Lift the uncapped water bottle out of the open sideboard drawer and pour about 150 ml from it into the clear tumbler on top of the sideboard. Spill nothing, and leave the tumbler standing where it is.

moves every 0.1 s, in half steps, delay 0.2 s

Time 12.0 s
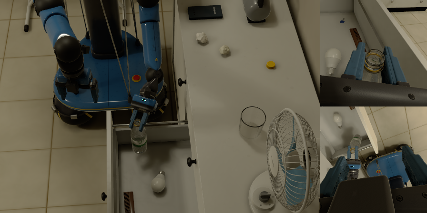C555 R434804471500600500401500513094e407771542 L473891496467538414407500536030e487819608

L515406452
L522400459
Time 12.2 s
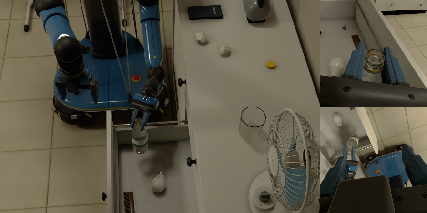C555 R434805471500600500401500513094e407771542 L475882490467538414407500536030e487820610

L527400467
L531400479
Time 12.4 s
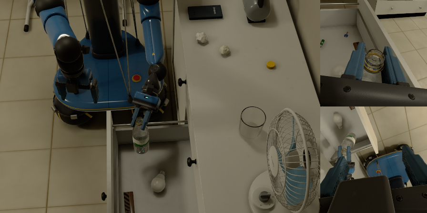C555 R434805471500600500401500513094e407771542 L477872485467538414407500536030e487819610

L537400489
L539400501498498501500
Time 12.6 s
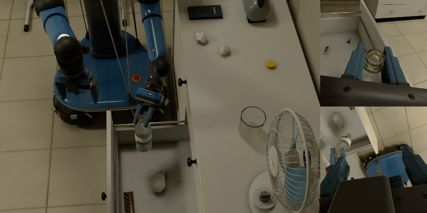C555 R434805471500600500401500513094e407771542 L480861482467538414407500536030e487819610

L537398508
L533398510498498501500
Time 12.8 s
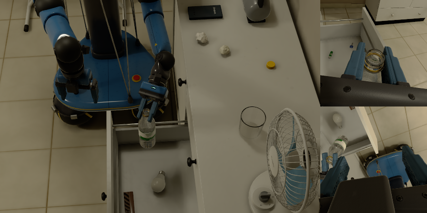C555 R434805471500600500401500513094e407771542 L484850481467538413407500536030e488819610

L530396507
L526394502498498501500
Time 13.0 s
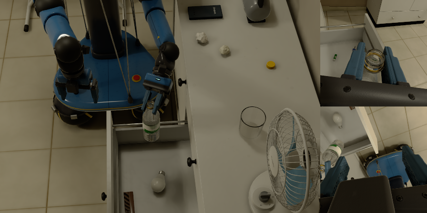C555 R434805471500600500401500513094e407771542 L488839482468538413406500535030e488820611

L520392497
L519392493498498501500
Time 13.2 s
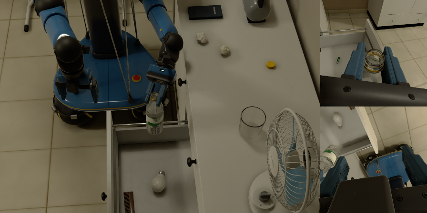C555 R434804471500600500401500513094e407771542 L492827483468537413406499534030e489820611

L520392491497496499500
L523396488
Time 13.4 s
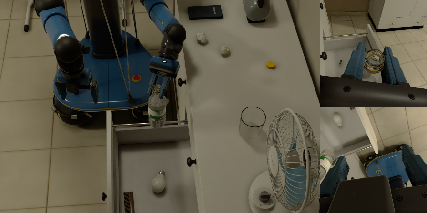C555 R434805471500600500401500513094e407771542 L494816483469537413406499533030e490819608

L531398487500498500500
L544402487500496500500
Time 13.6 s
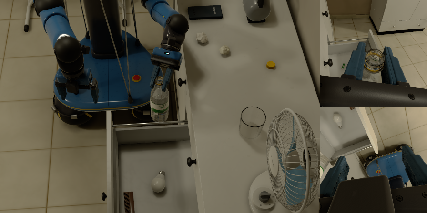C555 R434805471500600500401500513094e407771542 L496804482470537412405500532030e492818603

L555408487
L569420486498498501500
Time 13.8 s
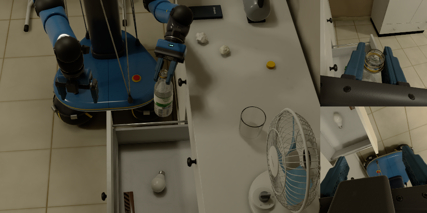C555 R434805471500600500401500513094e407771542 L501793480471537412405499531030e495816597

L581434489500496500500
L592450491499496498500
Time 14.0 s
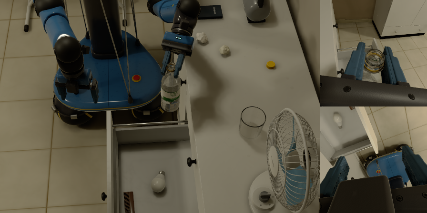C555 R434805471500600500401500513094e407771542 L507784478472537412405499530030e499813590

L599464493497496499500
L602476496
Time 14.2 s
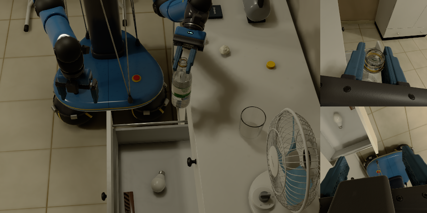C555 R434805471500600500401500513094e407771542 L517777477473538411404499529030e504809584

L603484498500496500500
L604494500
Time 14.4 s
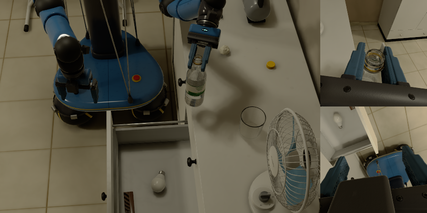C555 R434805471500600500401500513094e407771542 L528774476474537411404500528030e511805581

L599502499
L587510501500498500500
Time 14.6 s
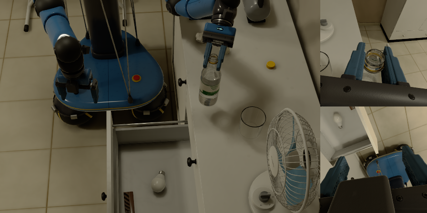C555 R434805471500600500401500513094e407771542 L540773476475537410404499527030e517802579

L575516502500496500500
L556520502
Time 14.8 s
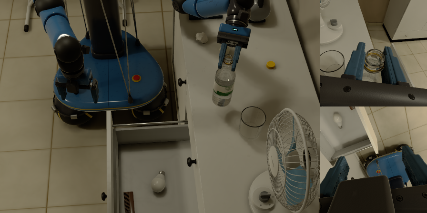C555 R434805471500600500401500513094e407771542 L551774475475537410404499526030e522799579

L537522502
L518518502
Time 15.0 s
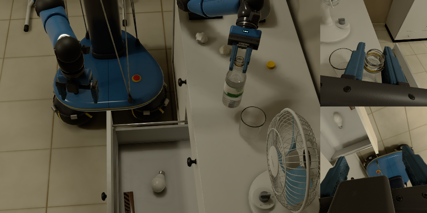C555 R434805471500600500401500513094e407771542 L559777475476537410403499525030e526797579

L507512502
L501504502
